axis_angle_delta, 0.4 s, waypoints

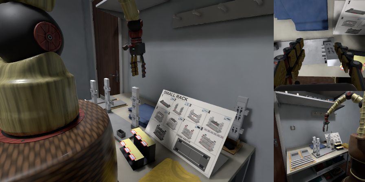R 548 303 371, 13 1 -99, 7 -100 0, 66. Base. Camera 39 -376 514, 56 78 -29, 81 -58 1

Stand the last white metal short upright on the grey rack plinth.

position: 8.9 -12.1 0.3; rotation: -0.41 -0.36 -0.84 0.9
base: 0.0 0.0 0.0
